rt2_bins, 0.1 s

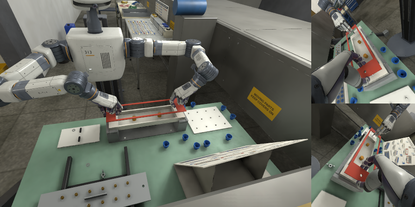R 423 38 155, 0 -1 -100, -1 100 -1, 40, tips 15 19 124, 24 74 125, 6 74 125, -10 42 56, -22 42 51. L 422 394 157, 0 0 -100, -1 100 0, 40, tips 15 -20 124, 24 -75 125, 6 -75 125, -10 -43 56, -22 -42 51. Base. Camera 990 97 690, -73 21 -65, 24 97 5

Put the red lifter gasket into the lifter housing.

0 128 128 125 128 128 128 189 128 128 128 128 128 128 128 128 128 128 128 128 128 128 128 127 129 126 128 128 128 189 128 128 128 128 128 128 128 128 128 128 128 128 128 128 128 128 128 128
